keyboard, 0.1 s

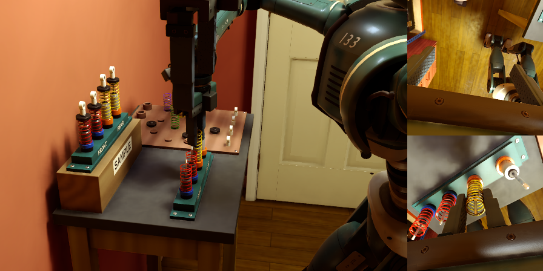R -11 448 930, 1 100 1, 48 -2 87, 25. L -6 159 479, 0 100 0, 19 0 98, 110. Base. Camera 547, 1 43 90, 100 -1 0

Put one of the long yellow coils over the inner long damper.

R> f2 x4
